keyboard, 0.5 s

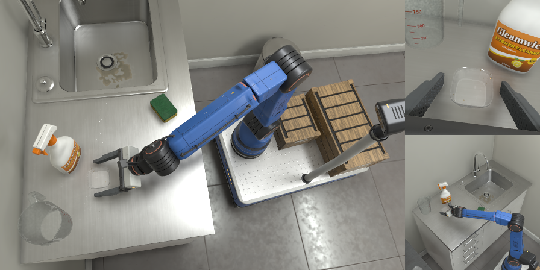R -251 1100 240, -79 60 -11, -14 0 99, 104. Camera 2037, 9 93 35, 100 -9 0

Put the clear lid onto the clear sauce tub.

> d14 r11 w2
